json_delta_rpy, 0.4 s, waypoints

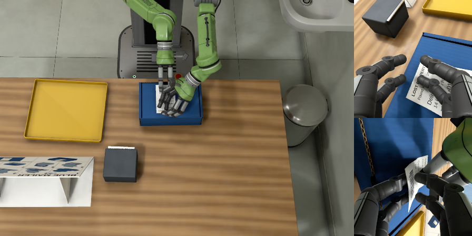R 563 39 924, 79 2 -62, 62 1 79, 5, tips 18 -11 146, 18 10 146, -18 11 146, -18 -10 147. L 657 39 924, 44 -61 -65, -89 -40 -23, 20, tips 18 18 147, 18 -18 147, -18 -19 146, -18 15 145. Base. Camera 1328 11 2399, -40 4 -92, 2 100 4

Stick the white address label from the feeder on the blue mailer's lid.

{"right": {"position": {"x": 0.6, "y": 0.8, "z": -0.1}, "rotation": {"roll": 0.0, "pitch": 0.1, "yaw": 0.0}, "grip": 0.17, "thumb": {"thumb_x": -0.1, "thumb_y": -10.2, "thumb_z": 0.0}, "index": {"index_x": 0.0, "index_y": 6.4, "index_z": 0.0}, "middle": {"middle_x": 0.0, "middle_y": 5.4, "middle_z": 0.0}, "ring": {"ring_x": 0.0, "ring_y": -10.3, "ring_z": -2.3}}, "left": {"position": {"x": -1.4, "y": 1.3, "z": -13.0}, "rotation": {"roll": 0.4, "pitch": 0.5, "yaw": -0.1}, "thumb": {"thumb_x": 0.0, "thumb_y": 0.3, "thumb_z": 0.4}, "index": {"index_x": 0.0, "index_y": -0.3, "index_z": 0.1}, "middle": {"middle_x": 0.0, "middle_y": 0.1, "middle_z": 0.7}, "ring": {"ring_x": 0.0, "ring_y": 15.0, "ring_z": 6.0}}, "base": {"forward": -0.1, "left": 0.0, "turn_left": 0.0}}
